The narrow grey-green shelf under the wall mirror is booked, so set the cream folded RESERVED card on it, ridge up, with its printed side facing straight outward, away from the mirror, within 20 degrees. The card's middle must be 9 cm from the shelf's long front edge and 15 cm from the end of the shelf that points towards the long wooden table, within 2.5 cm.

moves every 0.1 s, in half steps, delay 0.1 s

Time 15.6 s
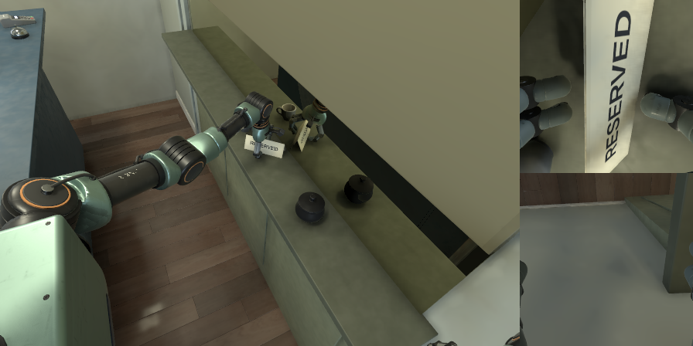C545 R600667275500600500457500590126t500425646i512574647m488574647e532636242 L509684463509596528469529410050t500534631i512467632m488467632e455627383

L479504452480500507500
L481504453480500507500
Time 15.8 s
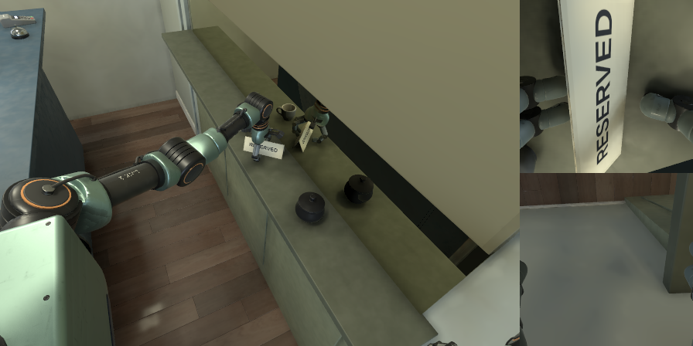C545 R600667275500600500457500590126t500425646i512574647m488574647e532636242 L507684459507597521468523408050t500534631i512467632m488467632e454628383

L482504454480500507500
L482504454480500507500
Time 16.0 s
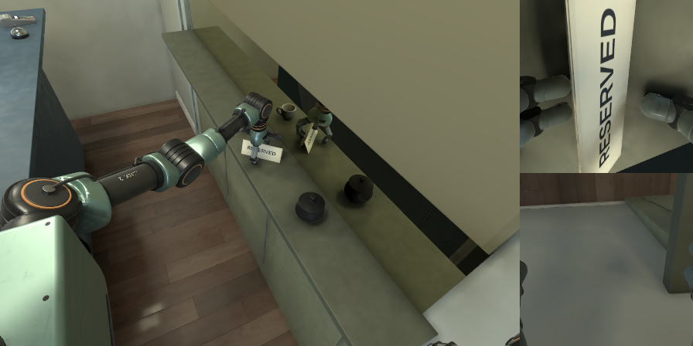C545 R600667275500600500457500590126t500425646i512574647m488574647e532636242 L505685454505599514468515407050t500534631i512467632m488467632e453629383

L483504456481500505500
L481502476488500505500
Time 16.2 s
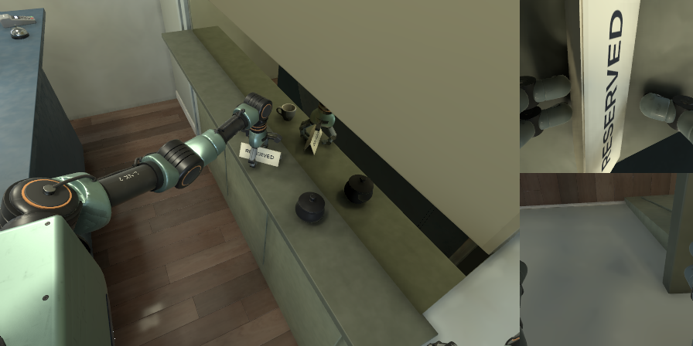C545 R600667275500600500457500590126t500425646i512574647m488574647e532635242 L504686450503600507467508406050t500534631i512467632m488467632e453630382

L479498500
L473498512
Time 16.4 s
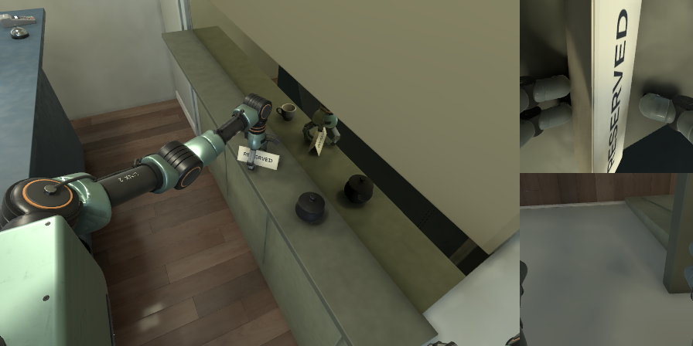C545 R600667275500600500457500590126t500425646i512574647m488574647e532635242 L503686447501600502467502406049t500533630i512467632m488467632e452630382

L471502511t500501500
L479506504
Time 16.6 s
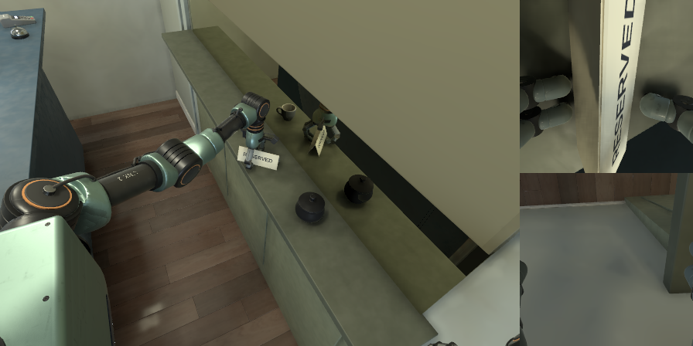C545 R600667275500600500457500590126t500425646i512574647m488574647e532635242 L500686449500600502467502406050t500534631i512467632m488467632e452630383

L489510499
L496518495t500501501
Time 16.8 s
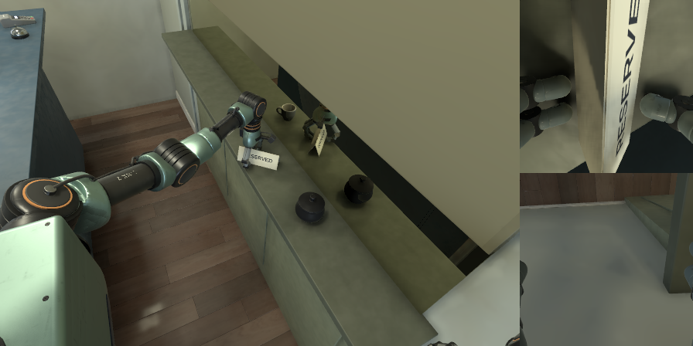C545 R600667275500600500457500590126t500425646i512574647m488574647e532635242 L498686450501600502467502406050t500534630i512467632m488467632e450630384

L496524495
hold
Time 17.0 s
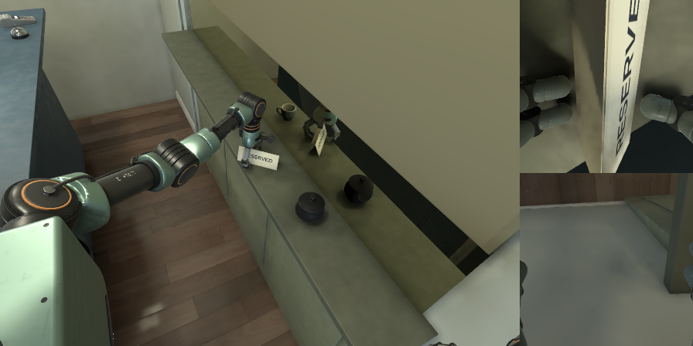C545 R600667274500600500457500590126t500425646i512574647m488574647e532635242 L498686450501600503467503406050t500534630i512467632m488467632e450630384

L495524497497500501500m500501500
Lt500502503i500501500
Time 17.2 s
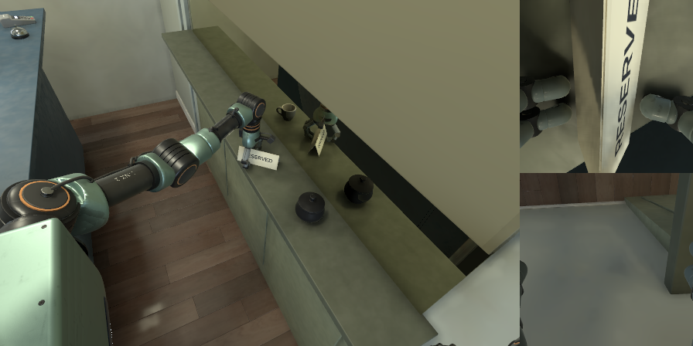C545 R600667274500600500457500590126t500425646i512574647m488574647e532635242 L498686450501600503467503406050t500533629i512466632m488466632e450630384

hold
Lt500497501i500505499m500505499
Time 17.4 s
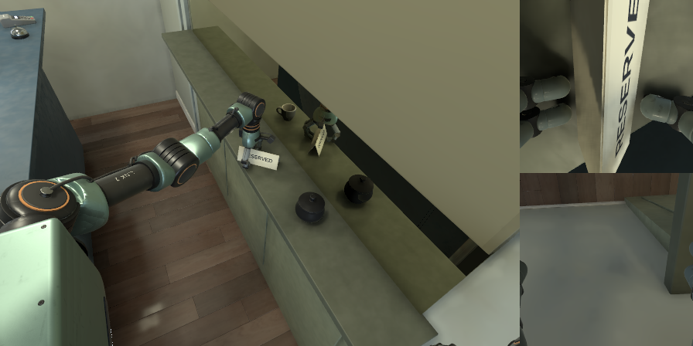C545 R600667274500600500457500590126t500425646i512574647m488574647e532635242 L498686450502600503467503406050t500534629i512467631m488467631e451629384

L495518497t500495501i500506500m500506500
L495512497i500506500
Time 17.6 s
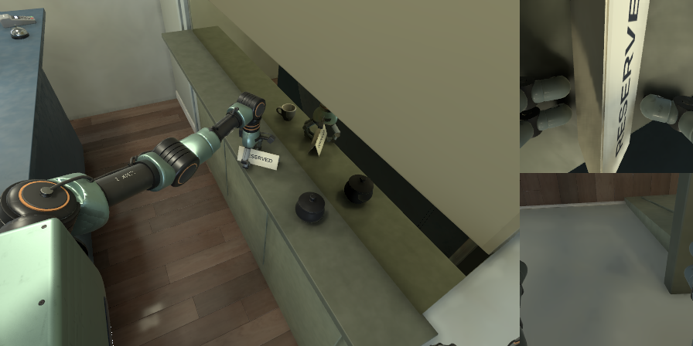C545 R600667274500600500457500590126t500425646i512574647m488574647e532635242 L498687450501600502467503406049t500533629i512467631m488467631e451629384

Lt500493501i500505500m500505500
Lt500494501i500505500m500505500
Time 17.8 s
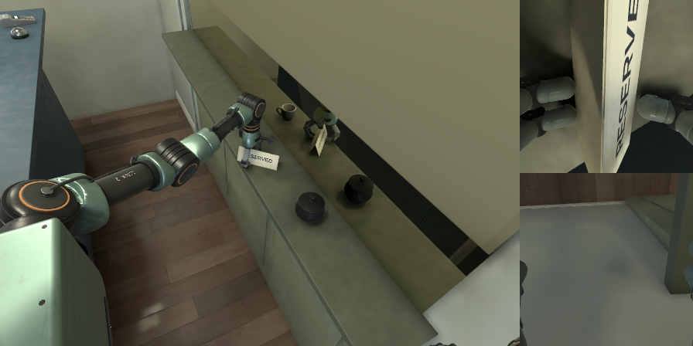C545 R600667274500600500457500590126t500425646i512574647m488574647e532635242 L498687449501600502467502406043t500531629i512471630m488471630e451629384

Lt500500501i500500501m500505500
Lt500499500i500501500m500501500
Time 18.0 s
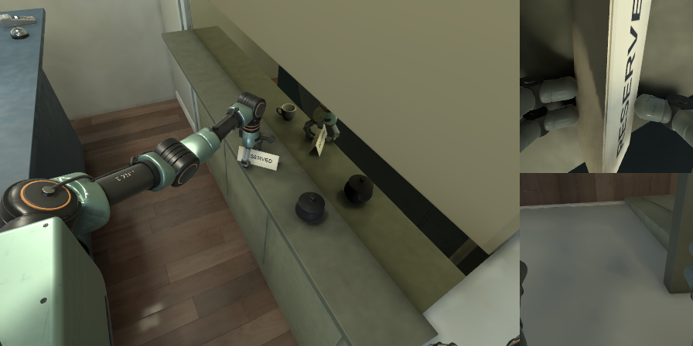C545 R600667274500600500457500590126t500425646i512574647m488574647e532635242 L498687449501600502467502406039t500529629i512473630m488473630e450630384

Lt500497499i500503499m500502499
Lt500495499i500504499m500503499
hold
L497508498m500504499
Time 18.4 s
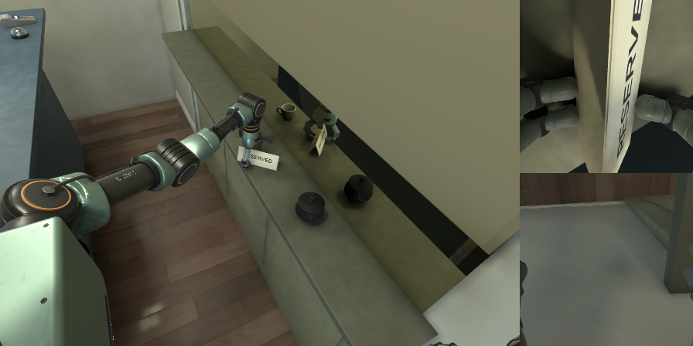C545 R600667274500600500457500590126t500425646i512574647m488574647e532635242 L498687449501600502467502406039t500529628i512473630m488473630e450630384

L497500498
L497492498
L497482498
